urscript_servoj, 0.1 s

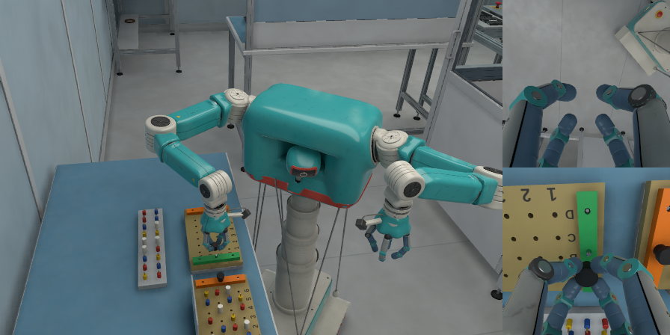R joints 88 39 -77 93 93 -86 80, 468 -104 94, -1 -1 -100, 99 -15 -1, 17, tips 0 -14 123, 15 0 123, 0 16 123, -16 0 123. L joints 78 81 -50 108 -75 105 -42, 418 354 243, 1 0 -100, 0 -100 0, 32, tips 0 22 123, 22 0 123, 0 -23 124, -23 0 123. Torso joints 402. Base. Camera 1322 416 1045, -74 -36 -56, -46 89 4
servoj([1.5360, 0.6861, -1.3369, 1.6294, 1.6146, -1.5091, 1.3952]) # right
rq_move(220) # right
set_thumb([0.000, -0.014, 0.123]) # right
set_index([0.015, 0.000, 0.123]) # right
set_middle([0.000, 0.016, 0.123]) # right
set_ring([-0.016, 0.000, 0.123]) # right
servoj([1.3634, 1.4103, -0.8752, 1.8825, -1.3116, 1.8362, -0.7317]) # left
rq_move(190) # left
set_thumb([0.000, 0.022, 0.123]) # left
set_index([0.022, 0.000, 0.123]) # left
set_middle([0.000, -0.023, 0.124]) # left
set_ring([-0.023, 0.000, 0.123]) # left
set_torso([0.402])
set_base([0.000, 0.000, 0.0000])

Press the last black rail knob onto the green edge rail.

servoj([1.5162, 0.6709, -1.3476, 1.6258, 1.5914, -1.4908, 1.3743]) # right
rq_move(250) # right
set_thumb([0.000, -0.006, 0.120]) # right
set_index([0.004, 0.001, 0.118]) # right
set_middle([0.002, 0.005, 0.118]) # right
set_ring([-0.007, 0.001, 0.119]) # right
servoj([1.3655, 1.4086, -0.8749, 1.8802, -1.3111, 1.8381, -0.7314]) # left
set_thumb([0.000, 0.023, 0.123]) # left
set_middle([0.000, -0.023, 0.123]) # left
